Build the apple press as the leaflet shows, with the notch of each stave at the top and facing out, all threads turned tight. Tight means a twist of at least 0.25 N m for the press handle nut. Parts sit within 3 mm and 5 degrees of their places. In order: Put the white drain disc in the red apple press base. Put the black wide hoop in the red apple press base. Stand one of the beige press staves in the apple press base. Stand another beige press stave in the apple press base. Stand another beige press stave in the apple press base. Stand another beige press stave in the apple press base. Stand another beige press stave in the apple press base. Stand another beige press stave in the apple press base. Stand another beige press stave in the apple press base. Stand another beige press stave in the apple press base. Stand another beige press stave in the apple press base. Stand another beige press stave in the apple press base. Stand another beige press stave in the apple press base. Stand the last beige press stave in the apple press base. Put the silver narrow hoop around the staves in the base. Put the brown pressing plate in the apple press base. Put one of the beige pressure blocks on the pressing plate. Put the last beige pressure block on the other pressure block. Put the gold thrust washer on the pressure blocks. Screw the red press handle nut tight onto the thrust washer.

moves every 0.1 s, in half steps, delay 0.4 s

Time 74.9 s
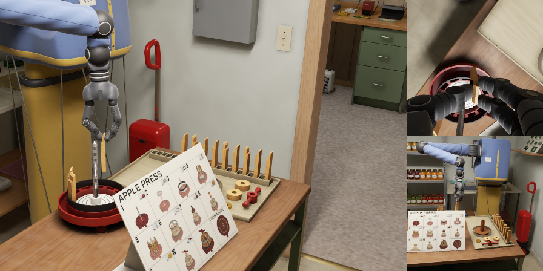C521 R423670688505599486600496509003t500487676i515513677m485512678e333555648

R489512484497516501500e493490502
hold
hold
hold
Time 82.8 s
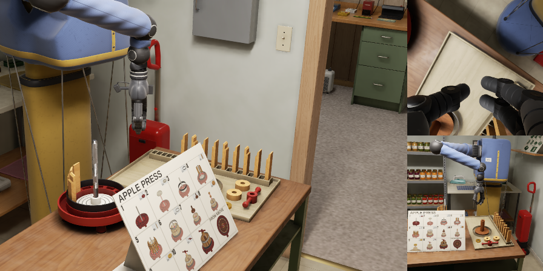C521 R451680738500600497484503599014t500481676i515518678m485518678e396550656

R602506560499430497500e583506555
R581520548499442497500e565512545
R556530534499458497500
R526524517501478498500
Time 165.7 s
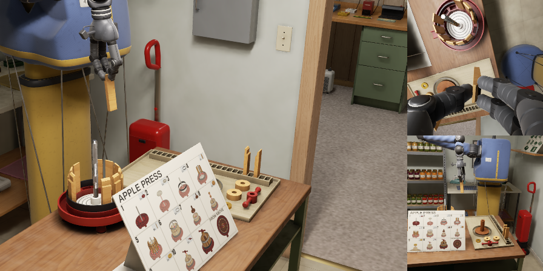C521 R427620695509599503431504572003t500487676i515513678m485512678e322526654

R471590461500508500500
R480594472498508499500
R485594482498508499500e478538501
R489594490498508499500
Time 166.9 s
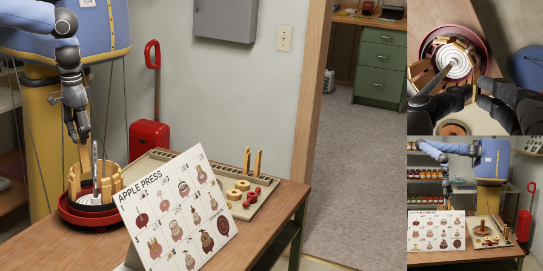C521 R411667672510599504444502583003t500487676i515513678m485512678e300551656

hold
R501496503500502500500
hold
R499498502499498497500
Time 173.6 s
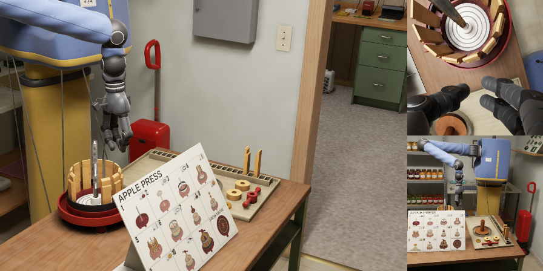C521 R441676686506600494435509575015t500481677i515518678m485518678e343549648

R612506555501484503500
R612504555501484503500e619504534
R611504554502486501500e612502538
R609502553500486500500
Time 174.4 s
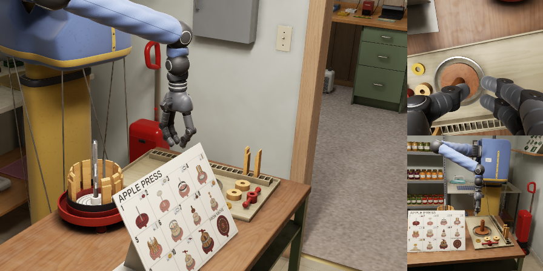C521 R488679707503600498421504561015t500481677i515518678m485518679e398549657

R611504554499486502500e603506571
R611504554500488500500e596508572
R611504554500488500500
R607506553500490500500
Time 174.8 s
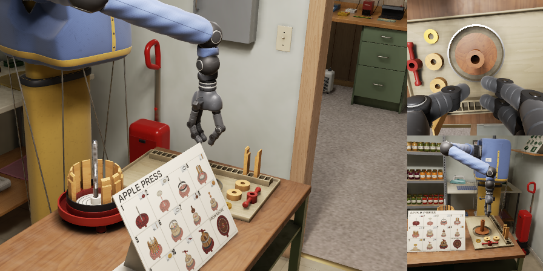C521 R508680717502600499415502553015t500481677i515518678m485518679e421551668

R585520541500492500500
R557532530498494499500
R527524513
hold
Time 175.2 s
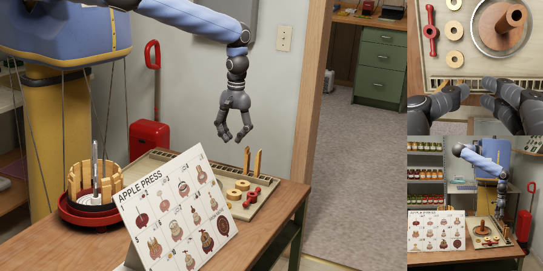C521 R535682729500600500410500544015t500481677i515518678m485518679e442552684

hold
R497498503501500498500
R501500504
R500514506
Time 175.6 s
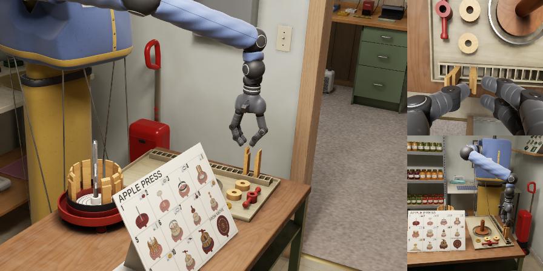C521 R545687734499600500409499541015t500481677i515518678m485518679e453557696

R500528506501500498500
R498532506
R499524502
R499514502
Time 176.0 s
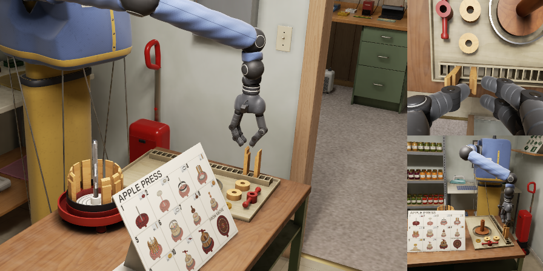C521 R545687734500600500409500541015t500481677i515518678m485518679e453557695

R499508504
hold
hold
hold
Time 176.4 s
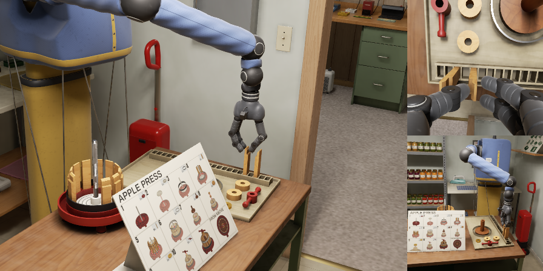C521 R545693734501600501409500541015t500481677i515518678m485518679e453561695

Rt500505500i500494500m500494500
hold
Rt500505500i500494500m500494500
Rt500505500i500494500m500494500
Rt500503499i500498499m500497499
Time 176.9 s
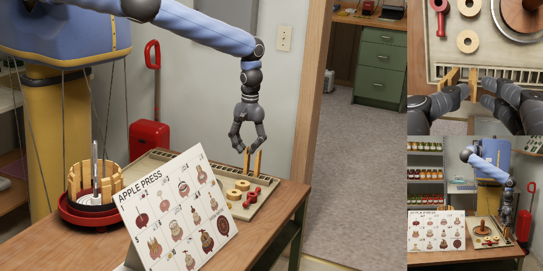C521 R545694735501600500409501541014t500481677i515518678m485518679e453562695

Rt500507497i500495497m500495497
Rt500511495i500492496m500492496
Rt500512494i500491496m500491496
Rt500512495i500490496m500490496
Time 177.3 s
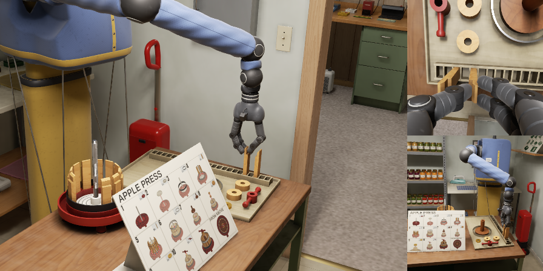C521 R545694735501600501409501541004t500485678i515512679m485512679e453562695

hold
R499480504
R499450502
R492424499500502500500
R479412493500506500500e476446477
R451418483502508501500e458452461
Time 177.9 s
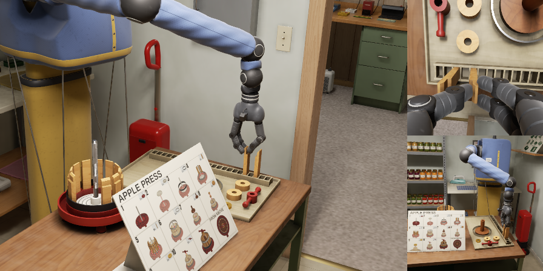C521 R545694735501600501409500541003t500487676i515512678m485512678e453562695

R424430470502512501500e434458440
R401446462502514501500e417472428
R394448458504516501500e409474427
R393448460504516501500e403478429
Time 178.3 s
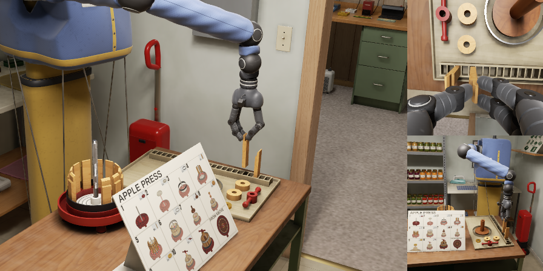C521 R542679733501600500410501543003t500487676i515512678m485512678e450554692

R395448460504516501500e400476435
R395450462504516501500e398476440
R395448462504518501500
R395448462504518501500
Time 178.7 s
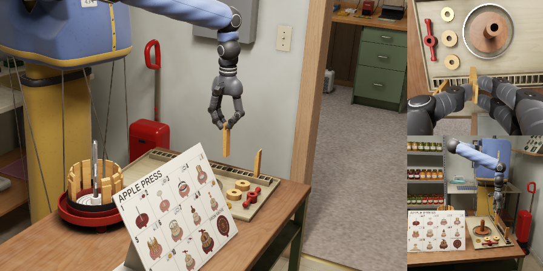C521 R522667725502600502415501552003t500487676i515512678m485512678e433546677

R393448460504518501500
R394450458504518501500e379480457
R395450460504520501500
R396446459504520501500
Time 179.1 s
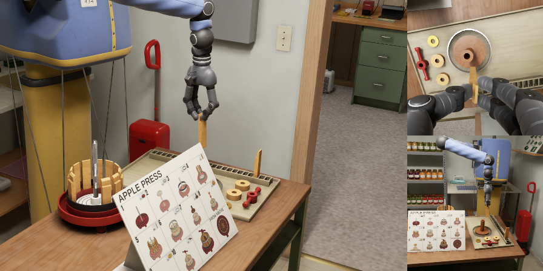C521 R501657717503600504422500562003t500487676i515512678m485512678e411540664

R397448455502520501500
R402446448502520501500e366490478
R403448444504520501500e365490486
R407446437504520499500e365492494
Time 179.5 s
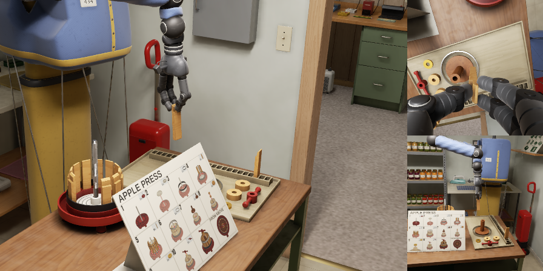C521 R479647708505600506431499572003t500487676i515512678m485512678e385535655

R414446431503520499500
R420446424502520501500
R426448418502520501500
R435450411503518499500e399510510
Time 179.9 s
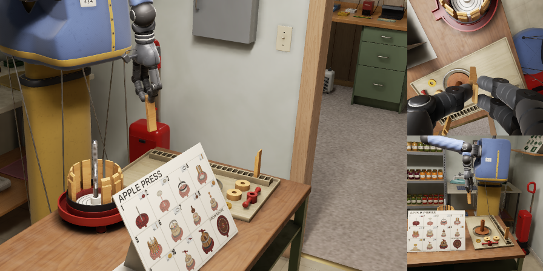C521 R458636696507600507442499581003t500487676i515512678m485512678e358533650

R440456404503518499500e411512512
R445466401500520500500e419498515
R445484401500520500500e426486519
R450506405501518498500e436480521
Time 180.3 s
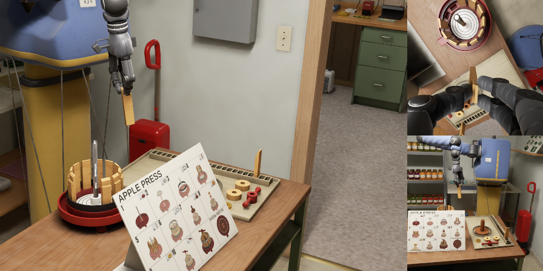C521 R442625680510599508454498589003t500487676i515512678m485512678e332534651

R452534412501516498500e447504514
R459560427498516499500e458530505
R467578442498514499500e468544500
R476588458499514497500e479544499
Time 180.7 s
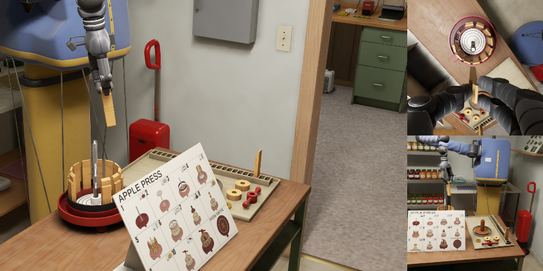C521 R432620661512599508465497594003t500487676i515512678m485512678e314533654

R482592471499514497500
R487592481499514497500
R489592488499512497500
R492592493499512497500e497530497
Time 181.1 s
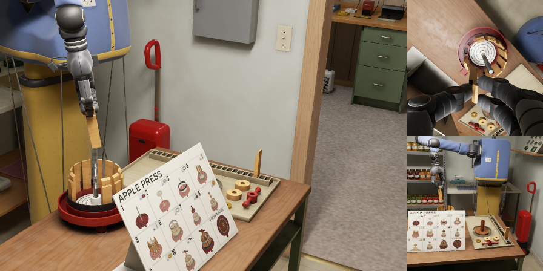C521 R423631645514599508475496597003t500487676i515512678m485512678e305536656

R495592496499512497500
R498584499499510497500
R497574501501506498500e497548495
R499550502501504498500
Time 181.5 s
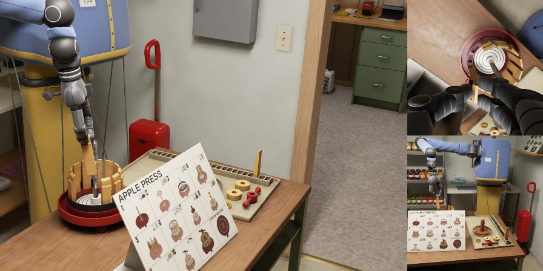C521 R420654639516598507485496599003t500487676i515512678m485512678e303545655

R497524503
hold
R501494504498500499500
hold
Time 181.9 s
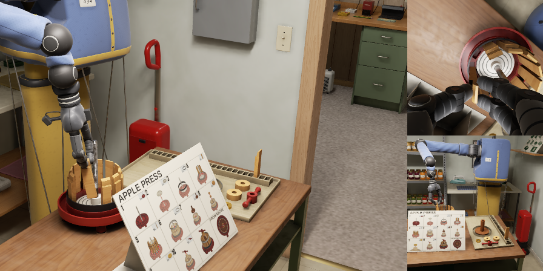C521 R420671639517598506492495600003t500487676i515512678m485512678e304551654

hold
hold
R501512504499500497500
R500526506497502495500
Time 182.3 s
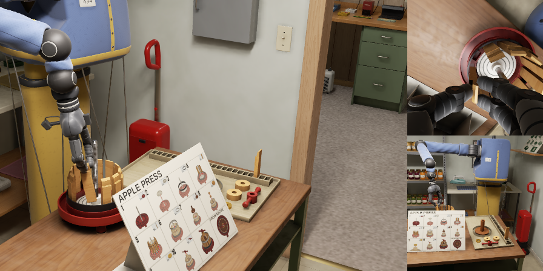C521 R420673639518598506492495600003t500487676i515512678m485512678e304553654

R498528506
R499520502499500497500
R502510501
hold
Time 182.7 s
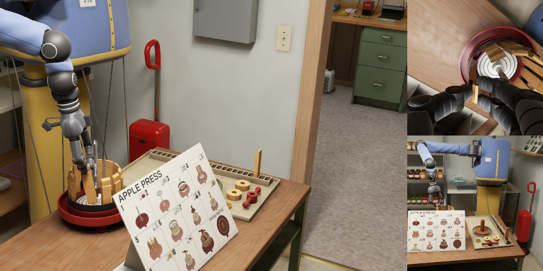C521 R420675639519598505492496600003t500487676i515512678m485512678e303553654

hold
hold
R499496504
R499496504
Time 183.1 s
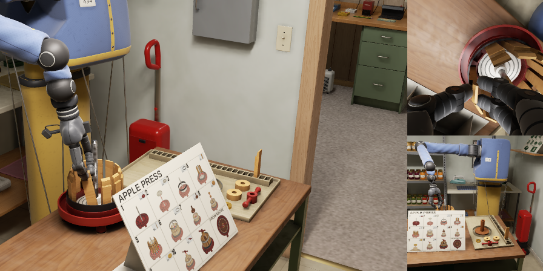C521 R420679639520598505492497600003t500487676i515512678m485512678e303556654

R499496504
hold
hold
R499500504
R498504506
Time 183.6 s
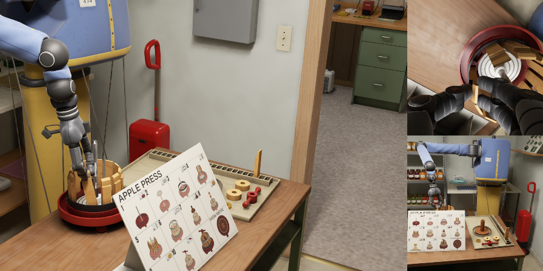C521 R420679639520598505492497600003t500487676i515512678m485512678e303556654

R496504505
R497500503
R503498503501500504500
R511498504500500513500
R521498505498500518500
R525500506496500520500
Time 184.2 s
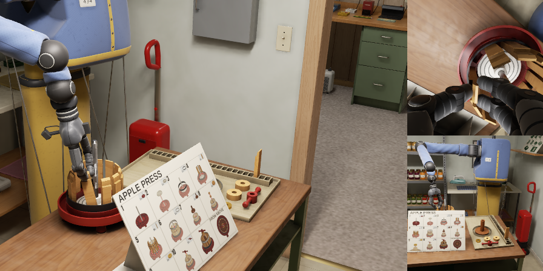C521 R420680639520598505492497600003t500487676i515512678m485512678e303556654

R516500508
hold
hold
hold
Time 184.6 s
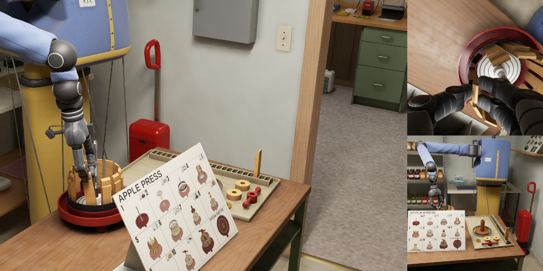C521 R421680639513599505493496600003t500487676i515512678m485512678e311554652

R507504504498500506500
R515512507496500511500
R515516505
R506516502501500504500e525500496
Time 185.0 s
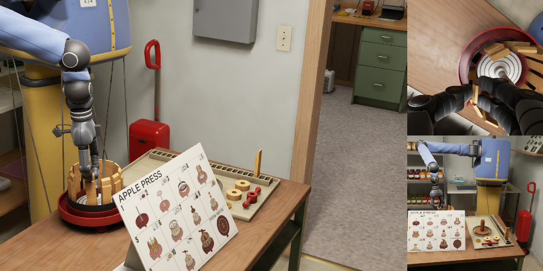C521 R423681640508600503493497600003t500487676i515512678m485512678e316553650

R497512501
R497508501
hold
hold
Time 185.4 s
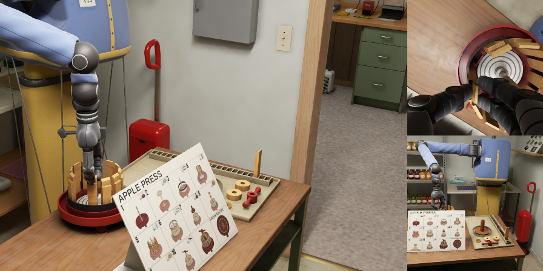C521 R425683640503600502493499600003t500487676i515512678m485512678e324553649

Rt500509496i500493497m500492497
Rt500503499i500497499m500497499
Rt500499500i500501500m500501500
Rt500498500i500502500m500502500
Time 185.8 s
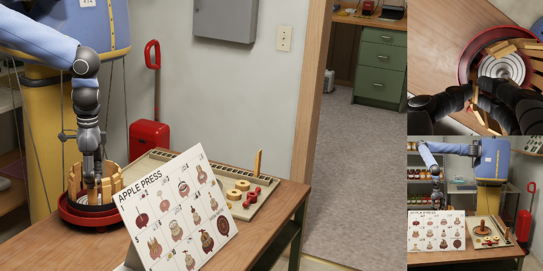C521 R425686640503600503493498600003t500487676i515512678m485512678e325553649

Rt500497500i500503500m500503500
Rt500496500i500504500m500504500
Ri500504500m500504500
hold
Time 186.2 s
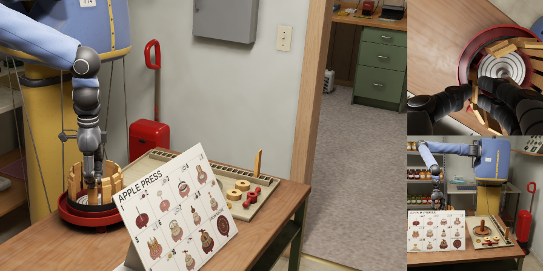C521 R425686640503600502493498600005t500485677i515513678m485513679e325553649

hold
hold
hold
hold
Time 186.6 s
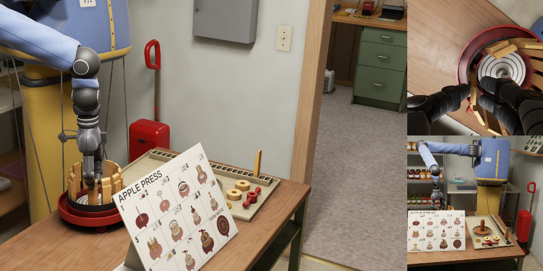C521 R425686640503600503493498600013t500481677i515517678m485517678e325553649

R499490504
R499464504
R501432504500498500500
R508400509500492500500
R516384514499488502500e501456504
R534382524499484502500e522448503
R554394539499480502500e546448501
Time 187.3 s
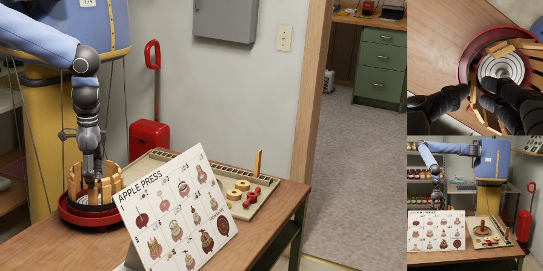C521 R425683640503600502493498600015t500481677i515518678m485518679e324552649

R578422556499480502500e571458496
R596452566497480501500e592464495
R602484572497478501500
R603504575497476501500
